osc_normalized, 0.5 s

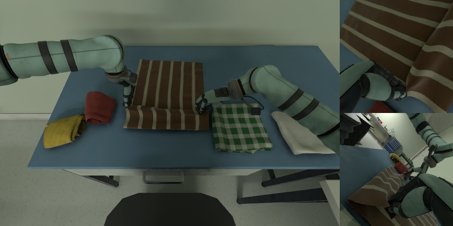R 456 -110 838, -2 35 -94, -4 94 35, 0, tips 10 36 104, 18 38 104, 2 43 106. L 482 154 839, -56 18 -81, -77 24 59, 0, tips 14 -36 105, 18 -44 106, 4 -35 102. Base. Head 0 48. Camera 166 0 1299, 52 0 -86, 0 -100 0

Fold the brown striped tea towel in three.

[0.225, -0.032, -0.061, 0.037, -0.002, 0.060, 1.00, 0.000, 0.000, 0.000, 0.000, 0.000, 0.000, 0.000, 0.000, 0.000, 0.252, -0.036, -0.061, 0.039, 0.136, 0.074, 1.00, 0.000, 0.000, 0.000, 0.000, 0.000, 0.000, 0.000, 0.000, 0.000, 0.000, 0.000, 0.000, 0.000, 0.000]
